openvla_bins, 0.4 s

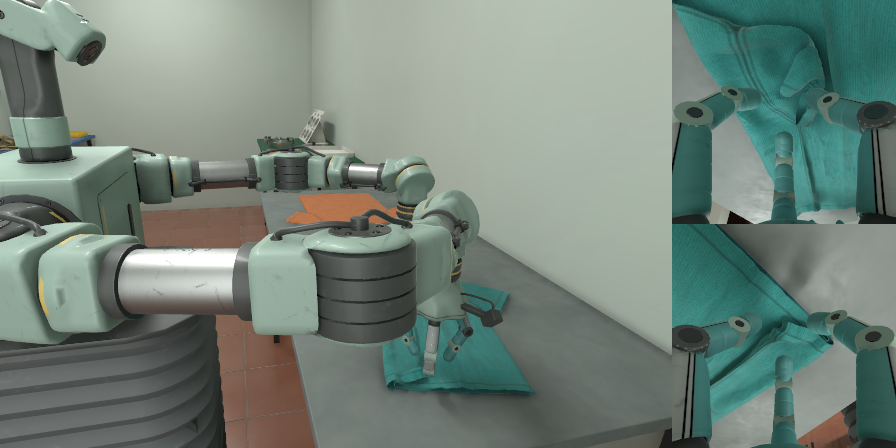R 157 219 662, -1 94 33, -97 6 -21, 46, tips 0 -31 147, 27 16 147, -27 15 147. L 162 124 938, -2 95 33, 97 -6 22, 46, tips 0 31 147, 27 -16 147, -27 -15 147. Base. Camera 473, 2 -95 -32

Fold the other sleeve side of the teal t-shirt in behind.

128 128 128 128 128 128 82 128 128 128 128 128 128 128 128 128 117 129 125 128 128 128 82 128 128 128 128 128 128 128 128 128 138 128 128
